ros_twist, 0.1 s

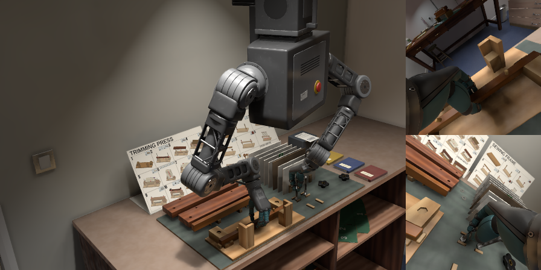R 59 -240 73, -1 -1 -100, 94 -35 0, 2, tips 15 38 125, 24 55 126, 6 56 126, -10 40 66. L 99 49 52, 16 0 -99, 93 -34 15, 27, tips 15 -25 125, 24 -67 125, 6 -68 126, -10 -40 66. Base. Camera -661 1316 1059, 57 -72 -39, -80 -60 -6

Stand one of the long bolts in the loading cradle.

right_twist: {linear: {x: 0.000, y: 0.000, z: 0.000}, angular: {x: 0.00, y: 0.00, z: 0.00}}
right_gripper: {position: 0.000}
right_thumb: {thumb_x: 0.000, thumb_y: 0.048, thumb_z: -0.018}
right_index: {index_x: -0.008, index_y: -0.019, index_z: -0.008}
right_middle: {middle_x: 0.002, middle_y: -0.030, middle_z: -0.009}
right_ring: {ring_x: 0.000, ring_y: 0.000, ring_z: -0.009}
left_twist: {linear: {x: 0.000, y: 0.000, z: 0.000}, angular: {x: 0.00, y: 0.00, z: 0.00}}
left_gripper: {position: 0.027}
left_thumb: {thumb_x: 0.000, thumb_y: 0.000, thumb_z: 0.000}
left_index: {index_x: 0.000, index_y: 0.000, index_z: 0.000}
left_middle: {middle_x: 0.000, middle_y: 0.000, middle_z: 0.000}
left_ring: {ring_x: 0.000, ring_y: 0.000, ring_z: 0.000}
cmd_vel: {linear: {x: 0.000, y: 0.000}, angular: {z: 0.00}}
